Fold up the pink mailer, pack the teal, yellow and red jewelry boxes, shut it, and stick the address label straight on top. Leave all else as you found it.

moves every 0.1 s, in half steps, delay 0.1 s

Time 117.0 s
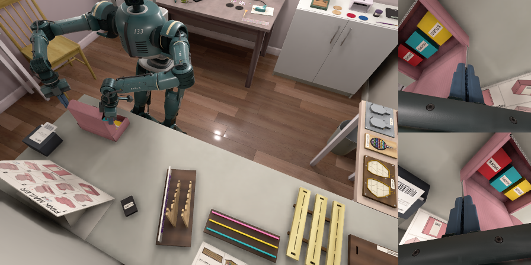C556 R336705426513595472587502549001e298654511 L393705402471595489532498405001e483644415

R509502508498536500500 L498504510498466502500
R509502506498536500500 L496504509498466502500
R509502506498536500500 L496504509495464503500
R509502506498536500500 L496504509495464503500
R509502506498536500500 L496504509495466503500
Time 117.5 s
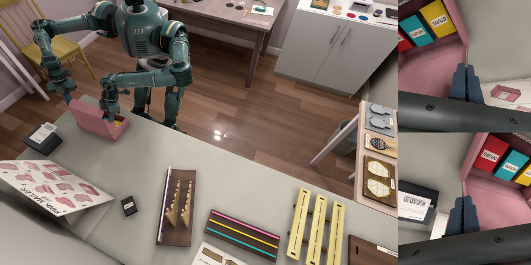C556 R338706427504594465598504520001e298654512 L392706405474594478558497419001e481643415

R509502504498536500500 L496504509497466504500
R509502504498536498500 L497504507497466504500
R509502504498536498500 L497504507495466503500e478490500
R509502504498536498500 L497504507495464503500e473488501
R508502501498536498500 L495502507497464504500
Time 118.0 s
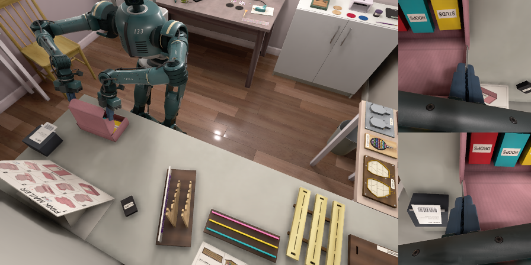C556 R342706428492592461599502484001e299654509 L391706408480592468583498444001e475640415

R508502501498536498500e510494479 L495502505497466506500
R508502501498536498500e510494479 L495504505495466505500
R508502501498536498500e512496478 L495504503495464505500
R507504503496534497500 L497504504493466505500
R506508511487522502500 L502508509484478507500
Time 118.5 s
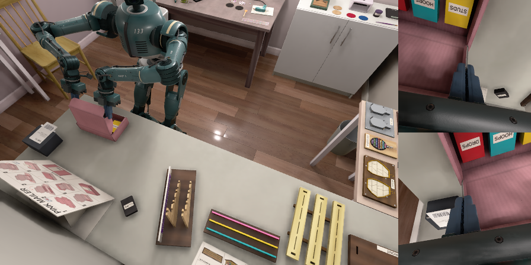C556 R344707428481590460588498453001e302654504 L388707410486591460596502472001e468641415

R507514520478510510500 L510514514472492511500
R507516526473504513500 L513518519465498512500
R505518525473502513500 L513520519465498512500
R504522523473502511500 L513522517466496510500e467512500
R504524521473502511500 L513524517466496510500e464516499
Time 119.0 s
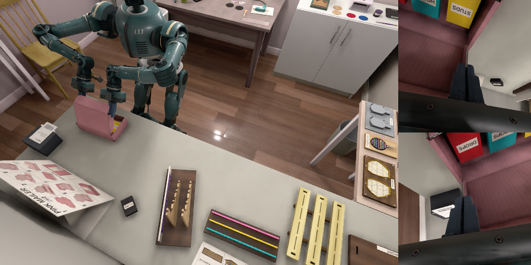C556 R347711434471573438587494452001e300659508 L390711416478575438596507473001e464643415

R504524521473502513500 L512524514465498512500e457524502
R504524521473502513500 L512526512465498512500
R503526519473502511500 L510526512465496512500
R503528517473502511500 L510528510465496512500
R501528514473502511500 L509528508465496512500
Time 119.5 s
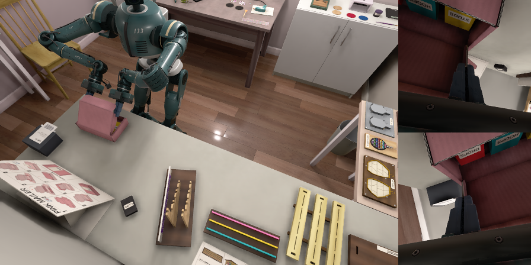C556 R349717438464548420588490454001e301671509 L392717421470550419595510471001e452652416

R502528513475502512500 L509526508468496510500
R500518510487502506500e507520495 L507518503479496506500e467530512
Re503502496 Le482510507
hold
hold
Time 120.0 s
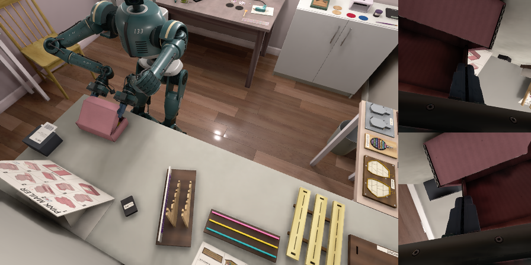C556 R350721440461534415589489455001e303676508 L393721422467538413595512469001e445658418

R497502504504500499514
hold
hold
hold
R502502502
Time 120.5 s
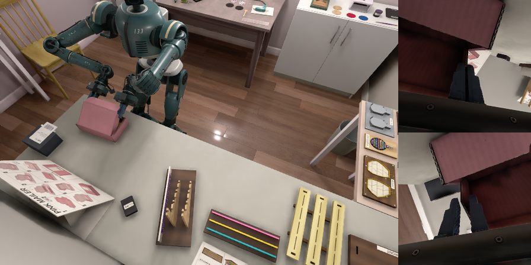C556 R349721440461536415589489455015e302676508 L394721422469537412595511471001e445658418

R514500525
R518498546
R481494545e484490534
R444492530502500500500e464462562
R442490503513498494500
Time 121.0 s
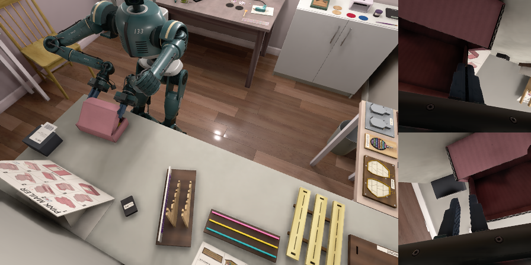C556 R345719449461537415589489455015e298674516 L394721422469537412595511471001e445658418

R459488480528498489500
R473482471535496488500
R477478471535496488500
R484470479535496486500e495436505
R494462487535496486500
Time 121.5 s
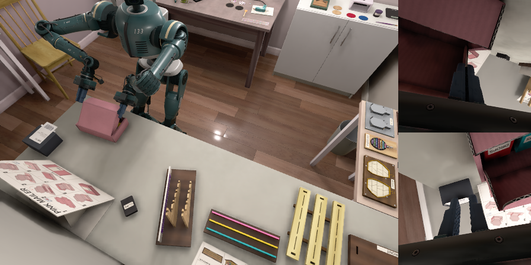C556 R337715443468561428589494455015e295661522 L394721422469537412595510471001e445658418

R503458493535494486500
R513460498535494486500
R520462502535496486500
R528468505535496486535
R535478507535496486500e519464463
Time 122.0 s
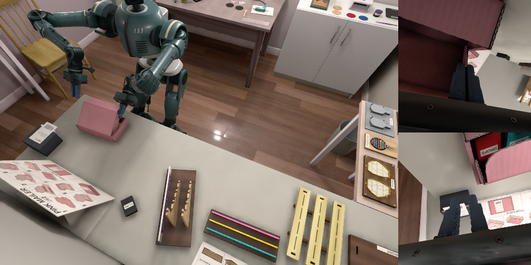C556 R341703442481586453591497458019e296645519 L393721422469536412595511471001e445658418

R541486510535494486500
R543494510537494489500 L500500500
R547500511535496488500
R561506509524498490500
R576512508513498494500
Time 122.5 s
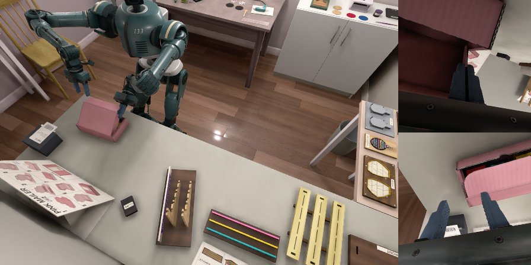C556 R354702445492598481592500462050e303640506 L393721422469536412595510471001e445658418

R582524497
R576532486e542504437
R552538483
R528538489 L500500500500500502514
R511524496
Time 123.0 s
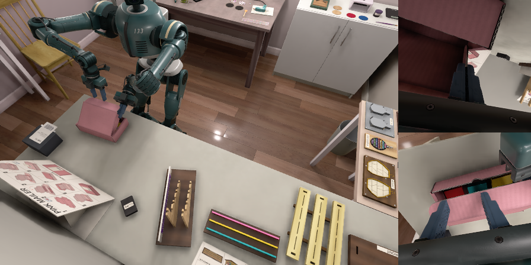C556 R371710443493598484593500462050e312643492 L394721422469536412595511471007e445658418

R502506498
hold
L501500504
L509498528
L520498544
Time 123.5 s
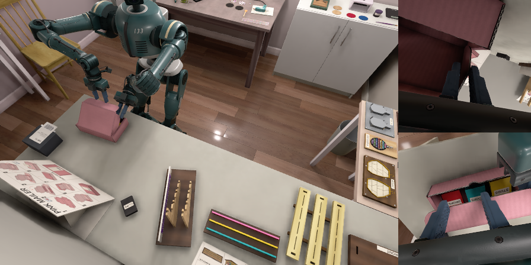C556 R371711442493598483593500462050e312643492 L394721424469536412595511471015e444659419

R502504502 L543496518e509498496
R502508502 L561490481502502498500e561482477
R501510504e500504500 L546482460512508492500e599462470
R501510504e500502498 L523478455523514488540e614434479
R501510504 L508472455529516487540e624430489
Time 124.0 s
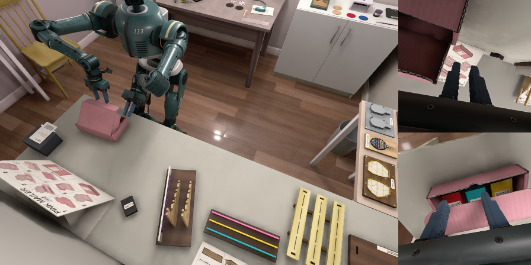C556 R371713443493598483593500462050e312644492 L405717421466545418594509466018e462652414

R503510505500500502500 L506472456529516485540e635454499
R503510505 L498476457529518485540e618468510
R501510504 L487478459529518487540
R499510504498500500500 L472484466529518487540
R499508504 L458494476529520487540
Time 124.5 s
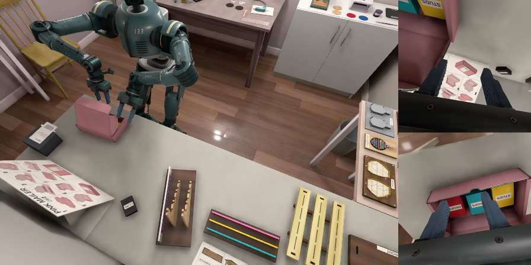C556 R372715444493598482593500462050e312645491 L403711409461570440588508453063e487640417

L450500483529520487535
L448502486529518485500e465468502
L447502488529518485500e455472502
R500500500 L449504490529518487500e455484500
L449504490529518487500
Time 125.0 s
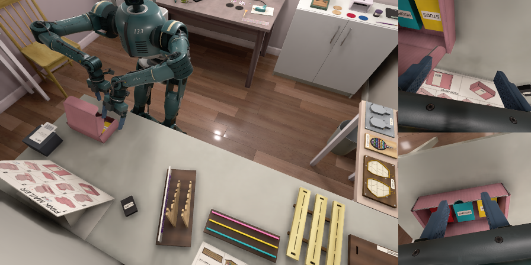C556 R372716445493598482593500462050e312645491 L389711405463587468580512441098e478633417

L449504490529518487500
L449504490529518485500
L449504490529520485500
L448508494529520487500
L449512499529518487500
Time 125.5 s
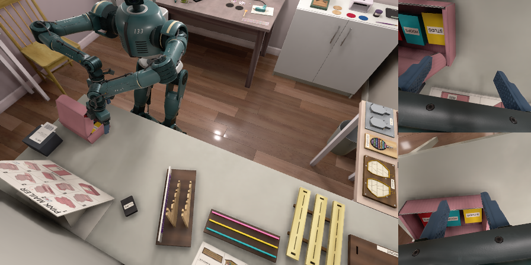C556 R372716445493598482593500462050e312645491 L375712401472596499571520432098e461641416

L452518505529518487500
L453524514527518489500
L451538525516510493500
L453552532505504497500
L469556523e463530513
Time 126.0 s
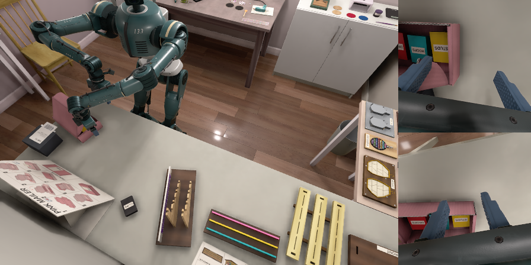C556 R372716445493598482593500462050e312645491 L363719406481596521564528428098e444651419

L488554512e482522507
L500536512498498498500e498512500
L507514518e511496498
L508500512
hold
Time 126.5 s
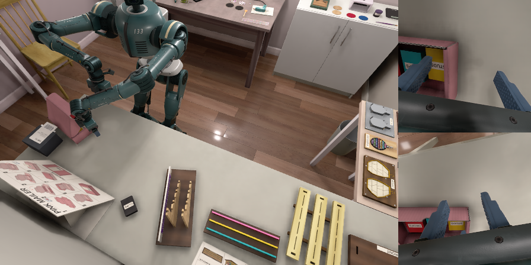C556 R372716445493598482593500462050e312645491 L361728411482596521564527428098e440655420

hold
hold
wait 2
R473488515500500500506 L531490487500500500460
R445474532498498502500 L559478476500500502460
R431464542492492509500 L561464479491504504460
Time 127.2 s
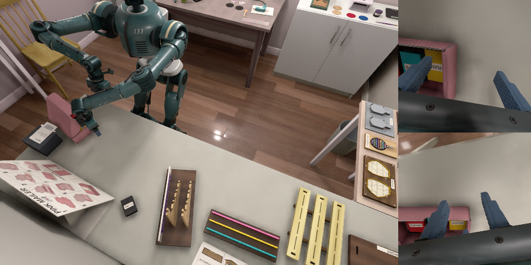C556 R368714447493598482593500462056e307644497 L365727409482596520564527428093e447653418

R424462547485488514500 L545456488485508505467
R420462548483486515500e455480601 L525454495476510508500e546450494
R418462546483484517500e461486611 L508456500472514511500e535448498
R417462541483484517500e466500618 L499456504469516513500e526450505
R412466534483486517500e472514627 L497456506469514513500
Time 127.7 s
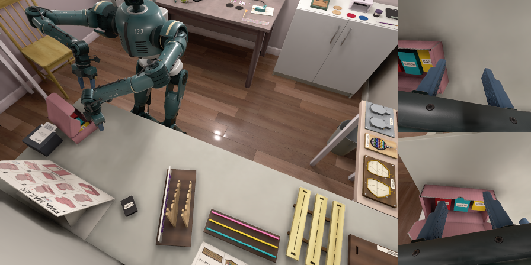C556 R346703459484593466596507474056e295641527 L373715407475597503555517418056e460640416

R407472519483486517500e484524621 L495456507470514511500
R404476502483484517500 L495456507472514511500
R402482492483484517500 L493458507471514513500
R403486486483486517500 L487460506469514513500
R413498474483488515500 L477466506469514513500
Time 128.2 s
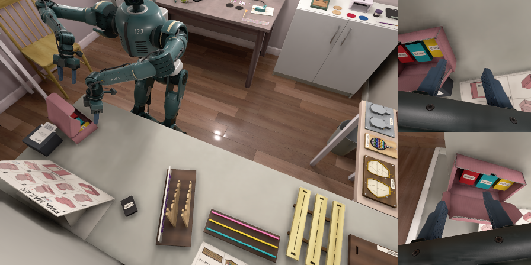C556 R320697461477582448597519486056e293649556 L372702409462590479542497409056e464630419

R428512460486490512500 L466478506469516513500
R452522454493494507500 L461494503470516511500
R476524457 L455506502472514511500
R493516474 L453512503482508509500
R500506492 L455514504491504504500e456510506
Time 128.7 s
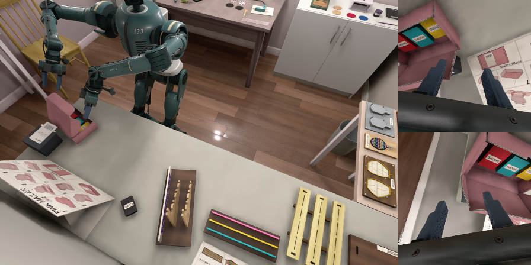C556 R306700451475576440596525491056e293651554 L361700410449577462531475408056e457629420

L471508503
hold
L500500498
hold
hold
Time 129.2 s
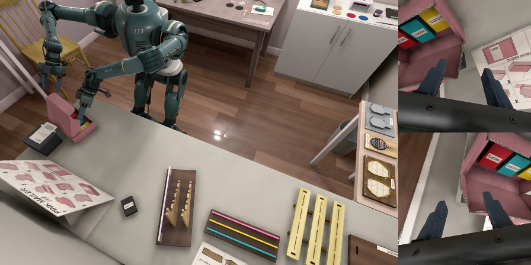C556 R306701450475576440596525490056e293651554 L356701411448576461530474408056e453630421

hold
R492520486499494504484 L485522493499496504484
R483542472501490506472e496500477 L470544488499494506472
R482546466501494504500e496498465 L466548484
R487536469500498502460e496500469 L473536483500500500460
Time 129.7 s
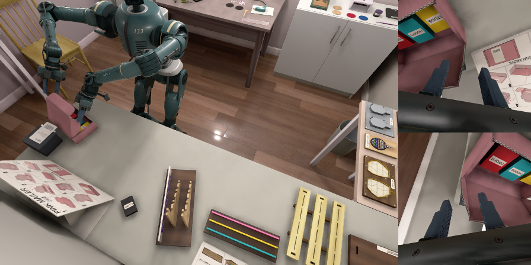C556 R303708445475575439596528495033e292651549 L351708408447575459533474409038e448636420

R493522482498500502467e497502483 L486522489500500500462
R497508493 L495508495
R500502500500500500500
L500500500
hold
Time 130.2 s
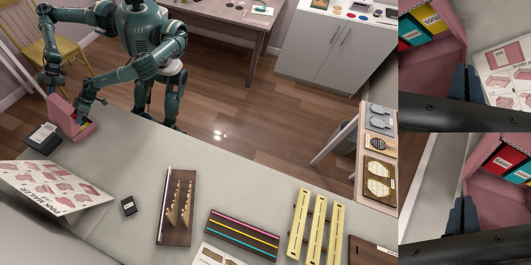C556 R303711443475575438596528495001e292651546 L349711407447575459533474409002e446638420

hold
R511496496503508493500 L512496500506490499500
R524494490505514487500 L524494500512478500500
R535494488505516485500 L535494500514474499500
R541494487507516485500 L540494501514474499500
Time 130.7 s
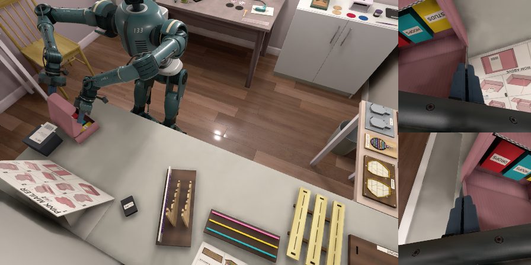C556 R307710441476578442597520488001e292650541 L353710407453578459544481412001e448637420

R547494486507516485500 L546494503514472499500
R554494486507514485500e508484447 L553492502514470499500
R556494482508514487500 L557492500514470499500e533484498
R559494478508514487500 L559492499514470499500e533482498
R559494476508514487500 L560492495513470498500e533488496
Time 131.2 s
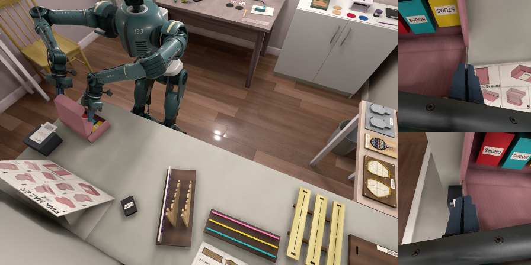C556 R322708437480584450597508475001e294646527 L368709408465585460567493426001e456634419

R558496474508512489500 L558494495513470498500e535490496
R558498472506512491500 L558496493508470500500
R558498474501514494500 L556498494504470503500
R555500476499516496500 L552500493501470504500
R551500475499516496500 L548500493501470504500
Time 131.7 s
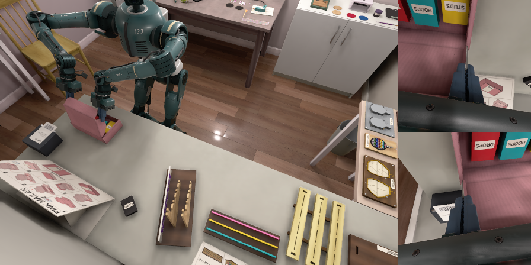C556 R337707430481587455594502465001e298645513 L382708407475588459583498445001e464632418

R545500476499516496500 L542500492501470504500
R541500477499516496500 L536500491499472504500
R534500480499516496500e526496458 L530498493499474504500e510494502
R527502487496518497500e522496468 L523500496497476506500e504494503
R518510503485512503500e509504485 L517508505484484509500e500500500
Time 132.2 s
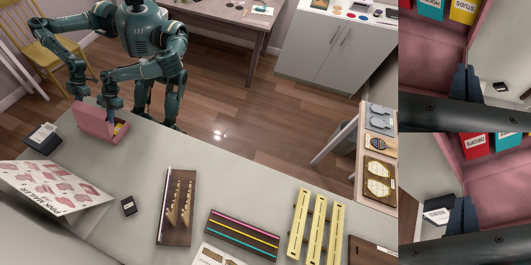C556 R350707424477587456586497449001e307644497 L393708405483587454595503470001e471632418

R511518518475504512500 L513516517471494513500e492506499
R505520525469502515500 L512520523465498514500
R505524525468502516500 L512522523463500513500
R504526523468502516500 L510526520463500513500
R504526521468502516500 L509526518465498516500
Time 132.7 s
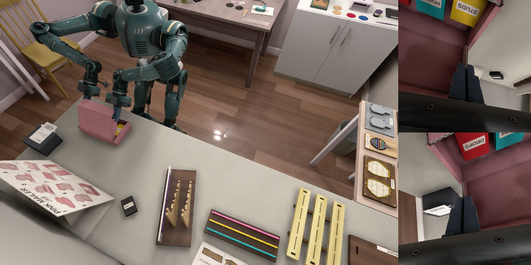C556 R353713429467566433586493450001e307651497 L396713410474568431595507471001e466636416

R504528521469502515500 L509528516465498516500e461568491
R505530519469502515500 L509530516463500515500e463580491
R503530517468502516500 L510532514463500515500e466596498
R501530514471500515500 L508530514465500512500
R498520510485494514500e506536499 L507520507475504501500e497570504
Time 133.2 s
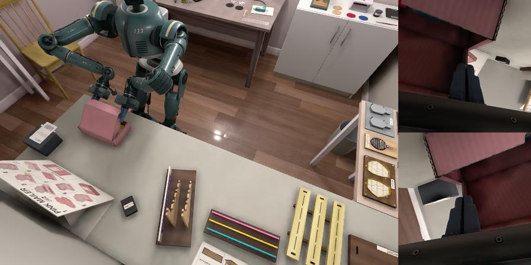C556 R355720433460537416588489453001e311665491 L398721414466539414594511467001e457656415

R495508507501490514500e491516515 L506510501485508491500e521544498
R495500503506494509500e489506514 L506504499494506491500e514518501
R497500504
hold
hold
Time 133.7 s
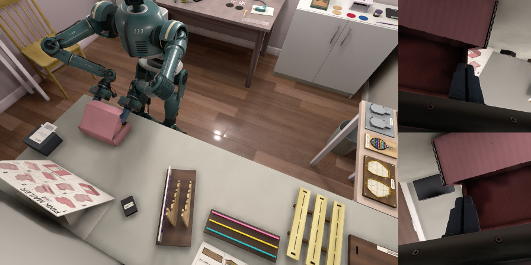C556 R354721434461533414590496457001e310667493 L398721415463535414592504462001e460661415

R498500502502500500514
hold
hold
hold
R503500505
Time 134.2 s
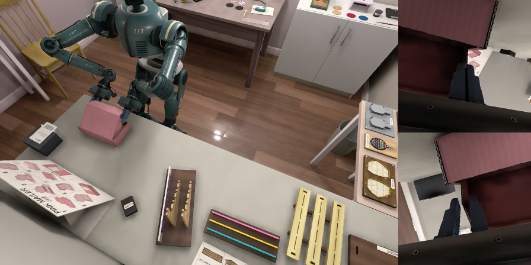C556 R354721434461534414590496457015e310667494 L399722415464535414593504463001e460661415

R515498529
R519496552e494538519
R486496552e466544563
R448496539e446526596
R456498520e463508568
